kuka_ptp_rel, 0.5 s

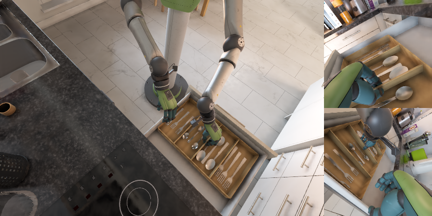R joints 79 -10 -91 34 76 -42 -22, 723 135 150, 30 -18 -94, 45 89 -2, 46, tips 15 16 124, 21 77 125, 4 78 125, -12 78 122, -28 80 109. L joints 58 24 -61 40 16 -61 97, 750 384 28, 23 -3 -97, -43 -90 -8, 0, tips 15 -40 124, 20 -54 125, 4 -54 125, -13 -54 122, -28 -55 109. Camera 1019 185 801, -44 -9 -90, -32 95 6

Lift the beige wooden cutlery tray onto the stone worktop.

R: PTP_REL {A1 0.03, A2 0.08, A3 -0.04, A4 0.21, A5 -0.08, A6 -0.01, A7 0.17}
L: PTP_REL {A1 1.73, A2 1.27, A3 3.49, A4 0.59, A5 6.51, A6 -2.41, A7 -6.29}
L: SET_index({index_x 0.2, index_y 0.4, index_z -1.2})
L: SET_middle({middle_x 0.1, middle_y 1.5, middle_z -0.9})
L: SET_ring({ring_x 0.2, ring_y -1.2, ring_z -0.6})
L: SET_little({little_x -0.9, little_y 0.0, little_z 0.7})
